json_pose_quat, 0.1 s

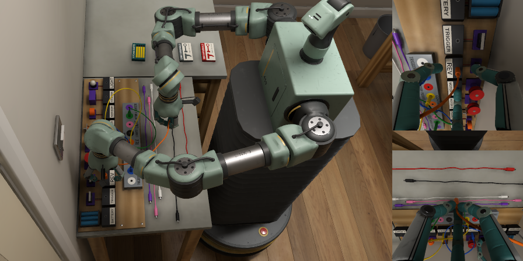R 411 0 152, -7 2 -100, 50 87 -2, 0, tips 0 -12 147, 5 5 146, -4 4 145. L 626 142 77, 2 1 -100, 86 51 2, 64, tips 0 38 147, 36 -20 147, -35 -21 146. Base. Camera 534 718 1297, -16 -51 -85, -99 10 12
{"right": {"position": [0.411, 0.000, 0.152], "rotation": [0.034, -0.257, -0.966, -0.001], "gripper": 0.000, "thumb": [0.000, -0.012, 0.147], "index": [0.005, 0.005, 0.146], "middle": [-0.004, 0.004, 0.145]}, "left": {"position": [0.626, 0.142, 0.077], "rotation": [0.006, 0.497, 0.868, 0.008], "gripper": 0.064, "thumb": [0.000, 0.038, 0.147], "index": [0.036, -0.020, 0.147], "middle": [-0.035, -0.021, 0.146]}, "base": [0.000, 0.000, 0.000]}

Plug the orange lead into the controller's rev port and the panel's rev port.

{"right": {"thumb": [0.000, 0.002, 0.140], "index": [-0.008, -0.005, 0.136], "middle": [0.008, -0.005, 0.136]}, "left": {"position": [0.627, 0.144, 0.084], "rotation": [0.006, 0.497, 0.867, 0.009], "thumb": [0.000, 0.037, 0.146], "index": [0.035, -0.020, 0.147]}}
